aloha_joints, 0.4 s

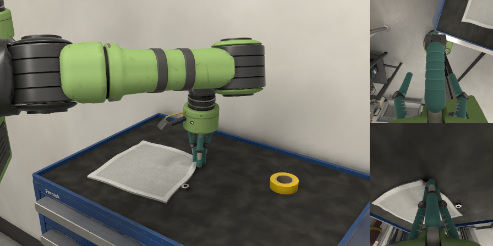R joints 68 80 -87 89 -92 70 -133, 418 -483 973, 3 4 -100, -62 -78 -5, 7. L joints 103 5 -82 90 -77 99 -93, 408 -60 1207, 0 0 -100, 0 -100 0, 102. Torso joints 861. Camera -570 -331 1517, 91 -11 -41, -13 -99 -2
[1.790, 0.089, -1.439, 1.571, -1.351, 1.719, -1.629, 1.00, 1.190, 1.393, -1.512, 1.545, -1.599, 1.216, -2.326, 0.07, 0.861]

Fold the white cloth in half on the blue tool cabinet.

[1.790, 0.091, -1.438, 1.573, -1.350, 1.719, -1.629, 1.00, 1.269, 1.352, -1.470, 1.586, -1.642, 1.385, -2.237, 0.06, 0.861]
